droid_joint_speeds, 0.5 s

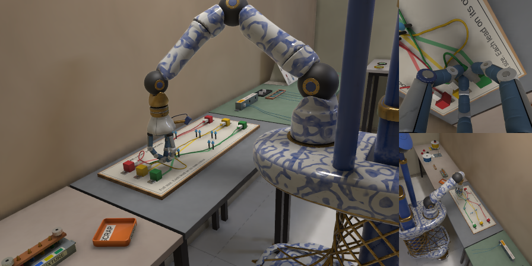R joints 4 48 43 101 -42 49 -52, 485 217 71, 0 0 -100, -35 94 0, 11, tips 0 -11 145, 16 10 146, -10 3 144. Torso joints 450. Base. Camera -210 951 547, 55 -75 -37, -82 -57 -6

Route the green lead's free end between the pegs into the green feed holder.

[-0.08, 0.13, -0.08, -0.06, -0.05, -0.04, 0.03, 1.00, 0.000, 0.000, 0.000, 0.000, 0.000, 0.000, 0.000, 0.000, 0.000, 0.000, 0.000, 0.000, 0.000]
